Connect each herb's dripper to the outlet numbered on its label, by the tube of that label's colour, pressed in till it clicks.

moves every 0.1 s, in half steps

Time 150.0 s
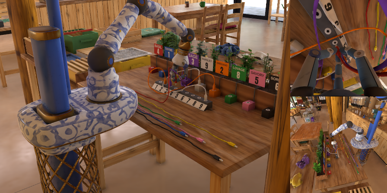C522 R539649672476597508409475532006t500487644i509505645m491505645e490545641

R502512499
R502514499
R502514499
R498512501
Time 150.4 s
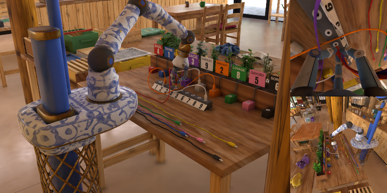C522 R539651672476597508409475532006t500487644i509505645m491505645e491546641

R498510501
R498508501
R498508501
R498508501
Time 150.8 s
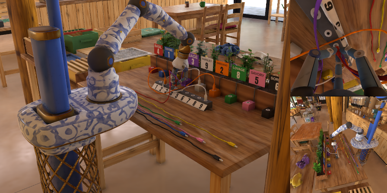C522 R539654672476597508409475532006t500487644i509505645m491505645e491547642

R500508500
R500510500
R500512500
hold
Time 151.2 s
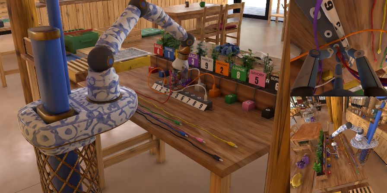C522 R539655672476597508409475532006t500488644i509505645m491505645e492548642

R500508500
hold
hold
R500510500
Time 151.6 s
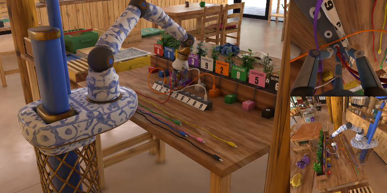C522 R539655672476597508409475532006t500488644i509505645m491505645e492548642

R502516499
R502518499
R502522499
R502526499
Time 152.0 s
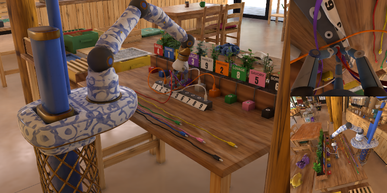C522 R539656672476597509409475532006t500489643i509506645m491506645e493549642

R502528499
R503528500
R500528500t500527481i464477463
hold
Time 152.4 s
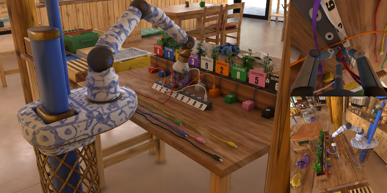C522 R539658672476597509409474532006t500490642i509507645m491507645e494550642

R500526500
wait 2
R498516501
R497508500
R496500501
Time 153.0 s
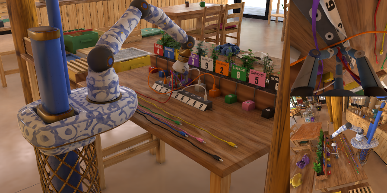C522 R539658672476597509409475532006t500490642i509507645m491506645e493549642

R496494501
R497492500
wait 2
Rt500523484i467480469m533481469
Rt500504496i487492489m513492489
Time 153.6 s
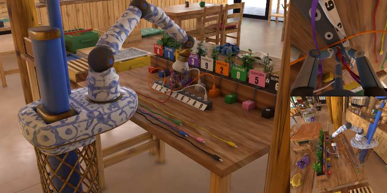C522 R539657672476597508409475532006t500488643i509506645m491505645e493549642

Rt500480502i515508500m485509500
Rt500472503i526515501m474515501
Rt500471503i529517502m471518502
R500500500t500485502i519511502m481511502
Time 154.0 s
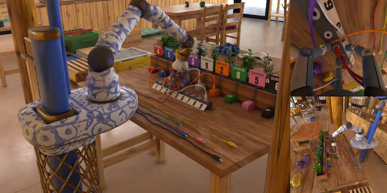C522 R539656672476597508409475532051t500466645i529517646m471517646e493548642

Rt500489501i507504500m493504500
Rt500491501
Rt500490501i499499500m501499500
Rt500491502
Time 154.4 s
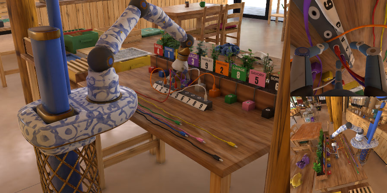C522 R538656673476597508409475532065t500461645i536521646m464521646e492548642

R506492498500500500500t500491502e494498502
R510470497499500496500
R522444492497500490500t500497501
R538420486494500481500t500504500
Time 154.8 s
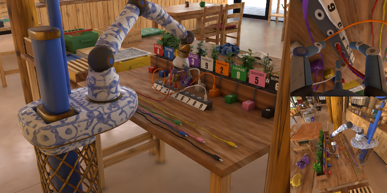C522 R541650672480598507408479532069t500453647i535520646m465520646e490545641

R549404484492500475500t500506499
R551390483492500475500e464462486
R531384490492512481500
R491386502492532488500t500501500i500501500
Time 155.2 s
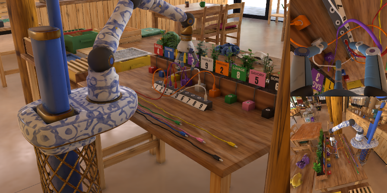C522 R551628668496600502407496536065t500459646i535520646m465520646e482536638

R458406515493550492500
R436438524497562497500
R430466526499568498500e436484505
R431484527498568501500e440492510
